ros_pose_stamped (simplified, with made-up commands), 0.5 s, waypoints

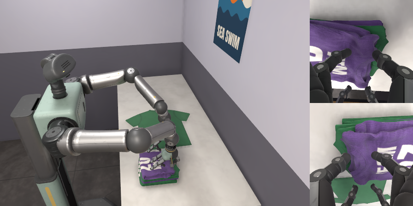R 576 -117 933, -2 16 -99, -100 1 2, 37, tips 0 -29 145, 23 103 129, 0 26 147, -23 99 133. L 577 14 933, -1 -6 -100, 100 -1 -1, 37, tips 0 29 145, 23 -103 129, 0 -26 147, -23 -102 129. Base. Camera 361 -995 1939, 13 83 -54, 99 -17 -1
right_pose: {position: {x: 0.5762, y: -0.1171, z: 0.9335}, orientation: {x: -0.700, y: 0.710, z: 0.063, w: 0.049}}
right_gripper: {position: 0.0373}
right_thumb: {thumb_x: 0.0000, thumb_y: -0.0291, thumb_z: 0.1453}
right_index: {index_x: 0.0230, index_y: 0.1026, index_z: 0.1291}
right_middle: {middle_x: 0.0000, middle_y: 0.0260, middle_z: 0.1467}
right_ring: {ring_x: -0.0230, ring_y: 0.0988, ring_z: 0.1325}
left_pose: {position: {x: 0.5774, y: 0.0140, z: 0.9329}, orientation: {x: 0.710, y: 0.703, z: -0.026, w: 0.016}}
left_gripper: {position: 0.0374}
left_thumb: {thumb_x: 0.0000, thumb_y: 0.0294, thumb_z: 0.1450}
left_index: {index_x: 0.0230, index_y: -0.1028, index_z: 0.1290}
left_middle: {middle_x: 0.0000, middle_y: -0.0257, middle_z: 0.1469}
left_ring: {ring_x: -0.0230, ring_y: -0.1023, ring_z: 0.1291}
base: {forward: 0.0000, left: 0.0000, turn_left: 0.000}

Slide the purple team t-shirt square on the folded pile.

right_pose: {position: {x: 0.5685, y: -0.1161, z: 0.9331}, orientation: {x: -0.699, y: 0.711, z: 0.051, w: 0.055}}
right_gripper: {position: 0.0319}
right_thumb: {thumb_x: 0.0000, thumb_y: -0.0264, thumb_z: 0.1456}
right_index: {index_x: 0.0230, index_y: 0.1026, index_z: 0.1290}
right_middle: {middle_x: 0.0000, middle_y: 0.0241, middle_z: 0.1465}
right_ring: {ring_x: -0.0230, ring_y: 0.1032, ring_z: 0.1283}
left_pose: {position: {x: 0.5700, y: 0.0131, z: 0.9328}, orientation: {x: 0.711, y: 0.703, z: -0.020, w: 0.024}}
left_gripper: {position: 0.0326}
left_thumb: {thumb_x: 0.0000, thumb_y: 0.0271, thumb_z: 0.1450}
left_index: {index_x: 0.0230, index_y: -0.1028, index_z: 0.1292}
left_middle: {middle_x: 0.0000, middle_y: -0.0249, middle_z: 0.1469}
left_ring: {ring_x: -0.0230, ring_y: -0.1024, ring_z: 0.1290}
base: {forward: 0.0002, left: 0.0007, turn_left: 0.000}
